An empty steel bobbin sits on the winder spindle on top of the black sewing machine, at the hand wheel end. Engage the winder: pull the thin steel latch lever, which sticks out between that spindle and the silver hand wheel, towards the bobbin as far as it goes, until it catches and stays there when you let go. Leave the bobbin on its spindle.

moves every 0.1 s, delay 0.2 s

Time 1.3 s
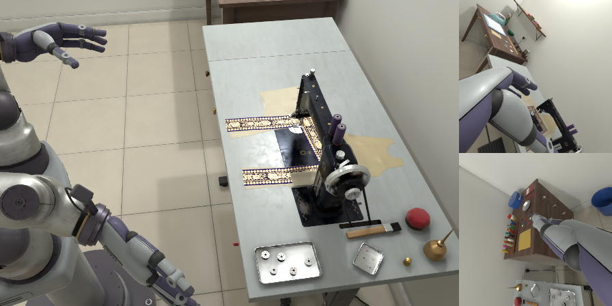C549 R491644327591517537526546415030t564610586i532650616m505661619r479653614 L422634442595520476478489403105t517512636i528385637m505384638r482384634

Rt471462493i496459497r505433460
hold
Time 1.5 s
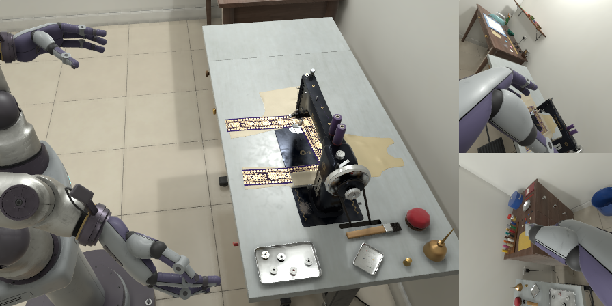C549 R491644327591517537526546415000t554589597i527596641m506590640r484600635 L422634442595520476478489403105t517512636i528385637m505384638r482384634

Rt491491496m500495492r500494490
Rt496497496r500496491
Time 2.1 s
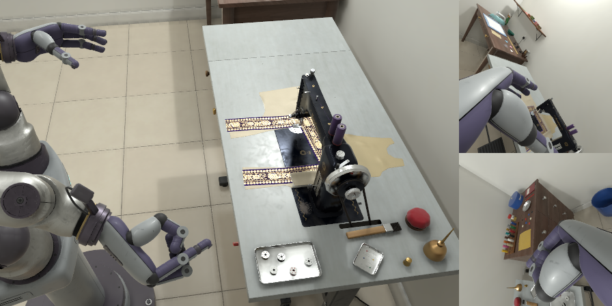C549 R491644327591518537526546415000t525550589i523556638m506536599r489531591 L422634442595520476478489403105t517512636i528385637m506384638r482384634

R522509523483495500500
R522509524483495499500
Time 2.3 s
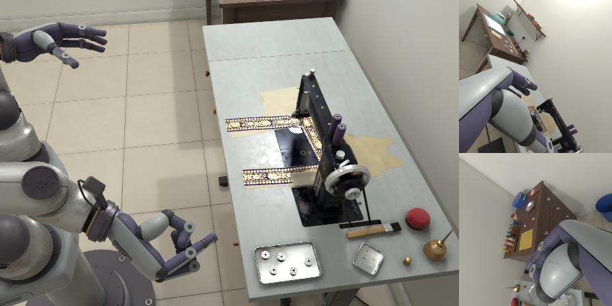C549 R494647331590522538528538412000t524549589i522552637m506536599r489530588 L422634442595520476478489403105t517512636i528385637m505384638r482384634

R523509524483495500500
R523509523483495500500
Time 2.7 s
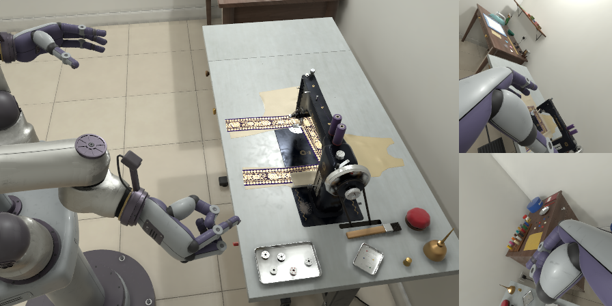C549 R504651341587532538536513408000t524548589i522552637m505536599r489530588 L422634442595520476478489403105t517512636i528385637m505384638r482384634

R522510524482495500500
R522509523482495500500
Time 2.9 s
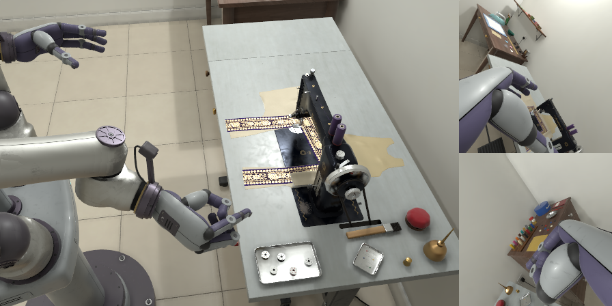C549 R508653345585536538539504408000t524548589i522552637m505536599r489530588 L422634442595520476478489403105t517512636i528385637m505384638r482384634

R522509523483495500500
R522510524483495500500
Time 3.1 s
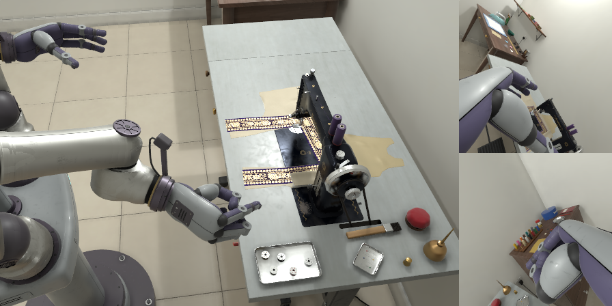C549 R514656352584542535544488411000t524548589i522552637m505536599r489530588 L422634442595521476478489403105t517512636i528385637m506384638r482384634

R523510524483495500500
R522510524483495500500
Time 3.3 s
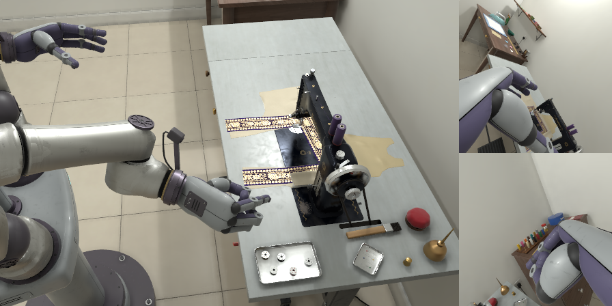C549 R519658357582547533547477415000t524548589i522552637m505536599r489530588 L422634442595520476478489403105t517512636i528385637m506384638r482384634

R522510524483495500500
R522510524483494500500
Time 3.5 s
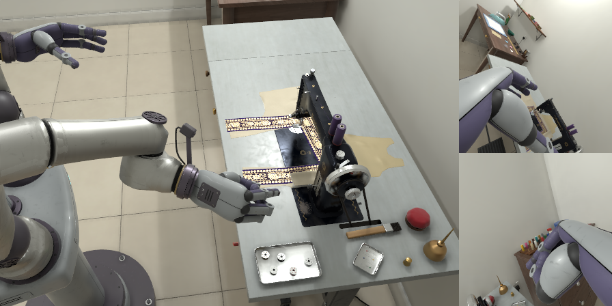C549 R524660362581551529550466421000t524548589i522552637m506536599r489530588 L422634442595521476478489403105t517512636i528385637m505384638r482384634

R522510523483494500500
R522510524483495500500
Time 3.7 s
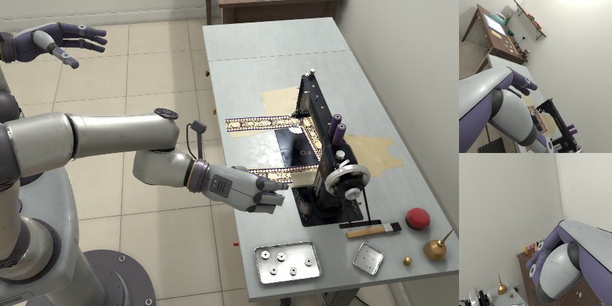C549 R528663367580555525553456428000t524548589i522552637m506536599r489530588 L422634442595521476478489403105t517512636i528385637m506384638r482384634

R522510524483495500500
R521510524483495500500
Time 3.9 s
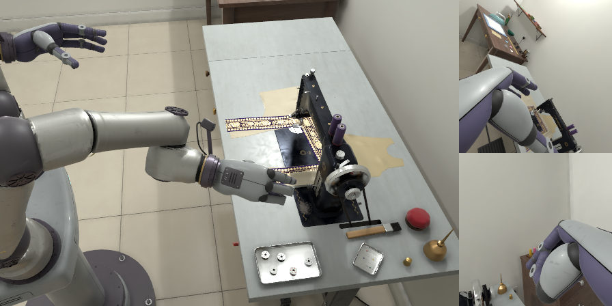C549 R533665372578558522557447437000t524548589i522552637m506536599r489530588 L422634442595521476478489403105t517512636i528385637m505384638r482384634

R522510524483495500500
R522510524483494500500
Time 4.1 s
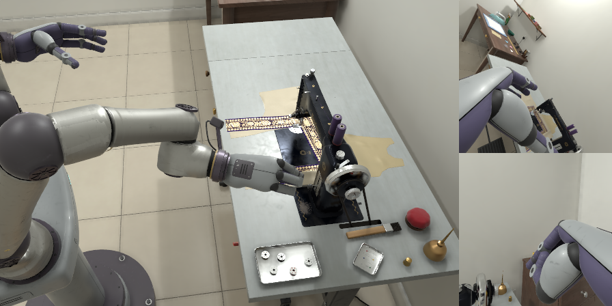C549 R538668378578561517559439447000t524548589i522552637m505536599r489530588 L422634442595520476478489403105t517512636i528385637m506384638r482384634

R521510524483494500500
R521510525483495500500
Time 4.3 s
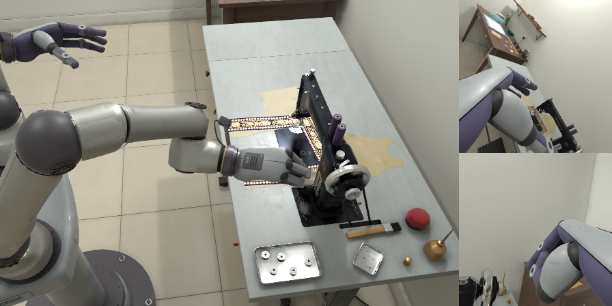C549 R542669382577562513561434455000t524548589i522552637m505536599r489530588 L422634442595520476478489403105t517512636i528385637m506384638r482384634

R521511524484495500500
R519509521485495500500
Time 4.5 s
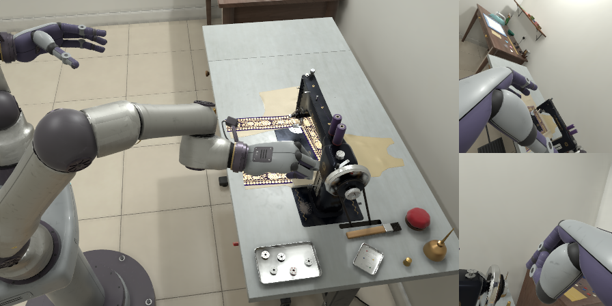C549 R548672388577564507563428470000t524548589i522552637m505536599r489530588 L422634442595520476478489403105t517512636i528385637m506384638r482384634

R515507517488496500500
R511506512491497500500
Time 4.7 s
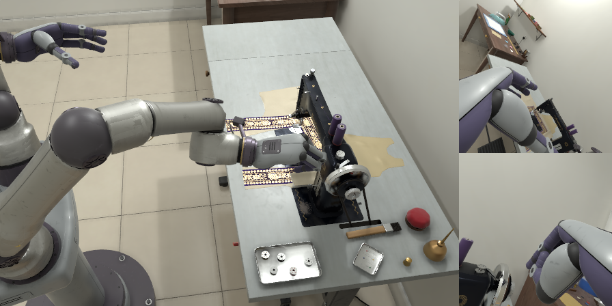C549 R552675393576565501564425482000t524548589i522552637m506536599r489530588 L422634442595520476478489403105t517512636i528385637m506384638r482384634

R507503507495498500500
hold
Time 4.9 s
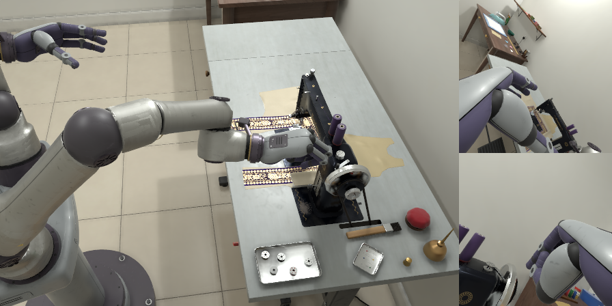C549 R556676397576565497564424491000t524548589i522552637m505536599r489530588 L422634442595520476478489403105t517512636i528385637m505384638r482384634

R500500500
hold
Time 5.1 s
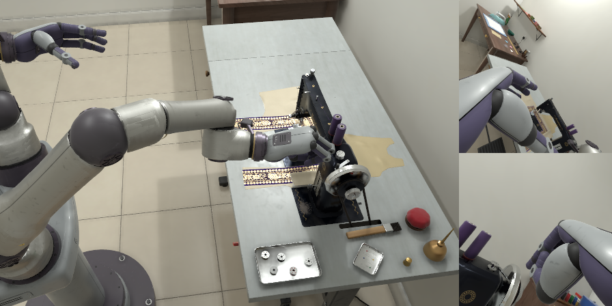C549 R558677399576565495564424496000t524548589i522552637m505536599r489530588 L422634442595521476478489403105t517512636i528385637m505384638r482384634

hold
R504506498
R511516495
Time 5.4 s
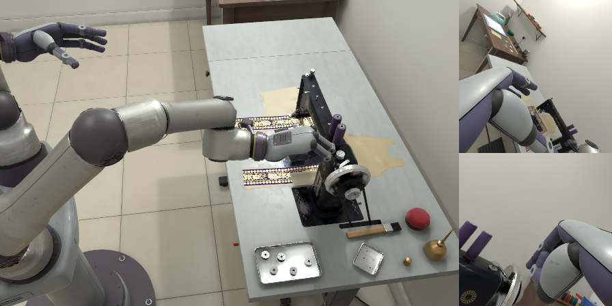C549 R558677399576565496564424496000t524548589i522552637m506536599r489530588 L422634442595520476478489403105t517512636i528385637m506384638r482384634

R513520495
R510516498
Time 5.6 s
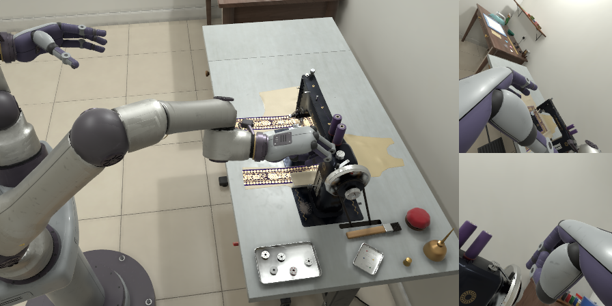C549 R558678398576565496564424496000t524548589i522552637m506536599r489530588 L422634442595520476478489403105t517512636i528385637m505384638r482384634

R507511501
R505507502
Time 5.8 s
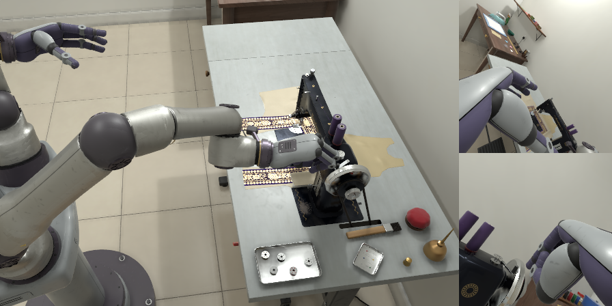C549 R561683397576565496565424496000t524548589i522552637m505536599r489530588 L422634442595520476478489403105t517512636i528385637m506384638r482384634

R503504503
R502503504
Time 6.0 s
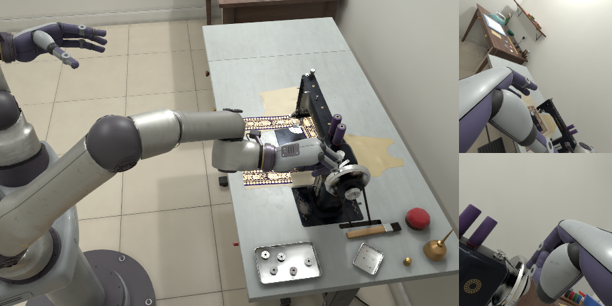C549 R563685397576565496565424496000t524548589i522552637m505536599r489530588 L422634442595520476478489403105t517512636i528385637m506384638r482384634

R501501506
R500502507
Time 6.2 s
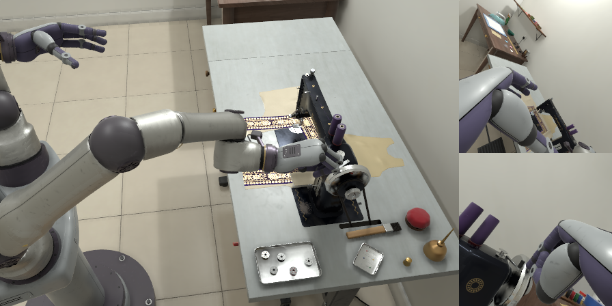C549 R564686398576565496564424496000t524548589i522552637m505536599r489530588 L422634442595520476478489403105t517512636i528385637m505384638r482384634

R500503509
R500504513
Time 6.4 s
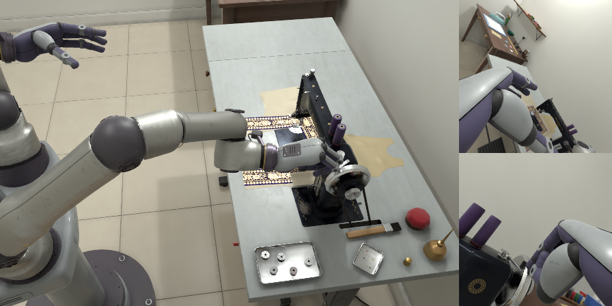C549 R564686399576564495564424496000t524548589i522551637m505536599r489530588 L422634442595520476478489403105t517512636i528385637m505384638r482384634

R500504516
R500504517i500503501
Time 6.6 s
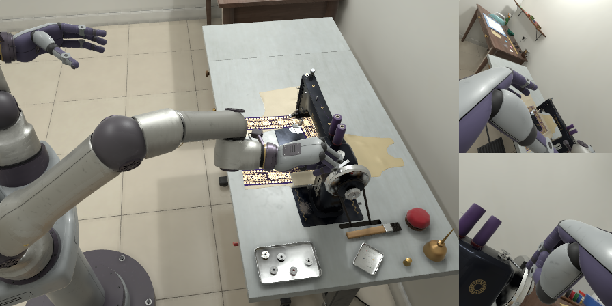C549 R564686399577564495564423495000t524548589i522551637m505536599r489530588 L422634442595520476478489403105t517512636i528385637m505384638r482384634

R501501507 L500500499
hold
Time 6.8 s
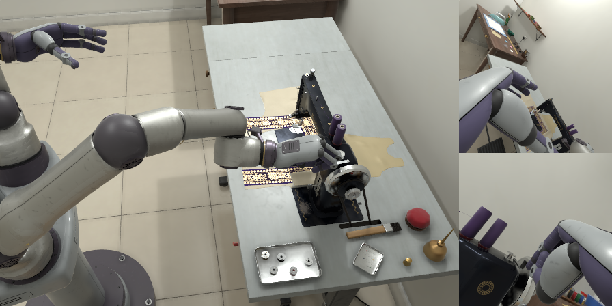C549 R564687403576565496564424496000t524548589i522551637m505536599r489530588 L422635442595520476478489403105t517512636i528385637m506384638r482384634

Ri500503501
R499499505i500504501
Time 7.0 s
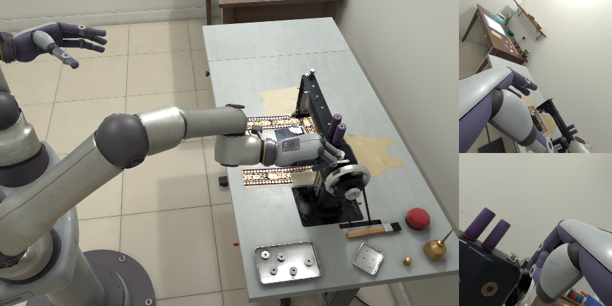C549 R564687403576564495564424495000t524548589i522550636m506536599r489530588 L422634442595520476478489403105t517512636i528385637m506384638r482384634

hold
R499499502i500505502
R499498497i500506502
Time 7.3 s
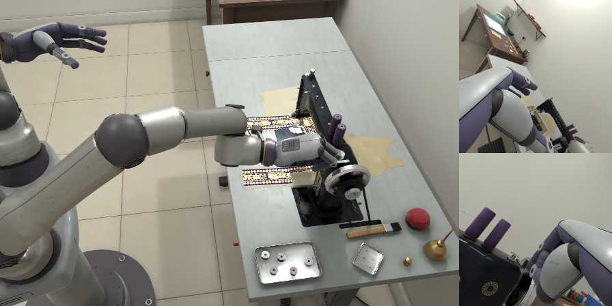C549 R564688403576565495564424495000t524548589i522549636m506536599r489530588 L422634442595520476478489403105t517512636i528385637m506384638r482384634

R496493493
R491488491i500505502
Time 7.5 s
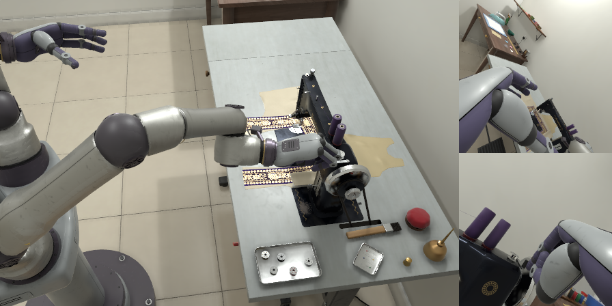C549 R564688403576565495564424496000t524548589i522550636m506536599r489530588 L422635442595520476478489403105t517512636i528385637m506384638r482384634

R484484491i500499500
R478479492i500497499
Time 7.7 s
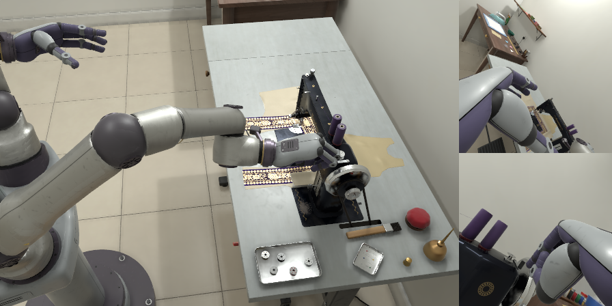C549 R562686401576564496564424496000t524548589i523555638m506536599r489530588 L422635442595520476478489403105t517512636i528385637m505384638r482384634

R472475492
R467473492
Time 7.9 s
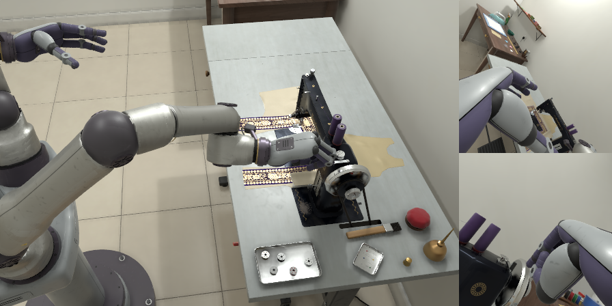C549 R558682399576564496564424496000t524548589i523554638m506536599r489530588 L422635442595520476478489403105t517512636i528385637m506384638r482384634

R470477492
R477483494
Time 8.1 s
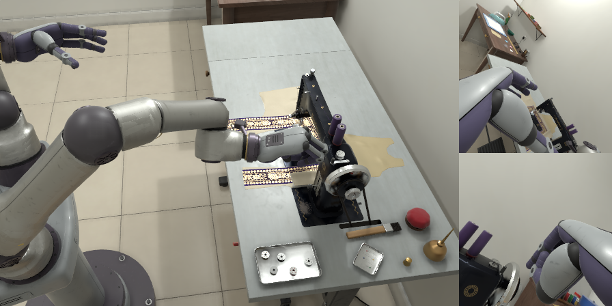C549 R552676398576564496564423496000t524548589i522552637m505536599r489530588 L422635442595520476478489403105t517512636i528385637m506384638r482384634

R487490497
R494496500
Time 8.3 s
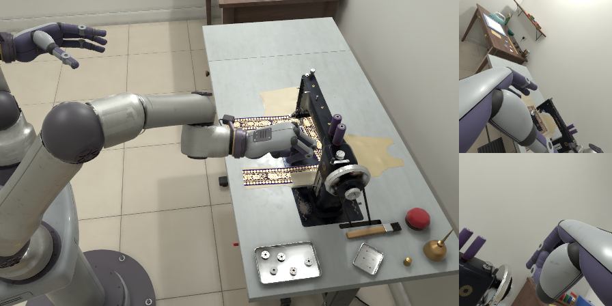C549 R545671396577564496564423496000t524548589i522552637m505536599r489530588 L422635442595520476478489403105t517512636i528385637m505384638r482384634

R499500500
hold
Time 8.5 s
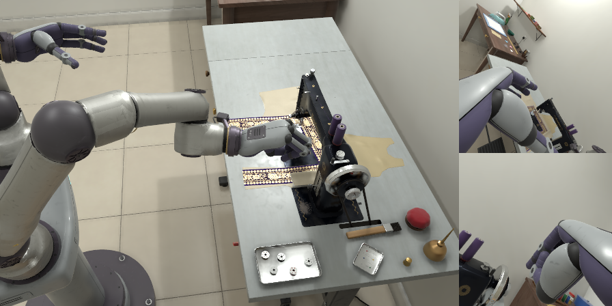C549 R543669395576564496564423496000t524548589i522552637m506536599r489530588 L422635442595520476478489403105t517512636i528385637m506384638r482384634

hold
hold
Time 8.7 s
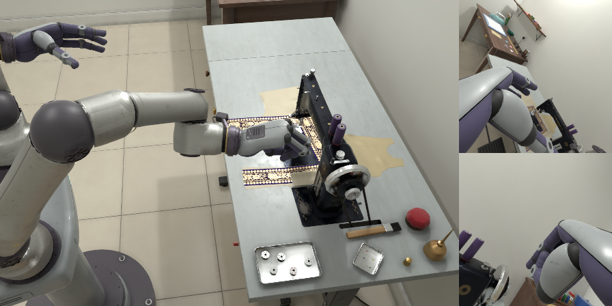C549 R543669395576564496564424496000t524548589i522552637m506536599r489530588 L422635442595520476478489403105t517512636i528385637m505384638r482384634

hold
hold
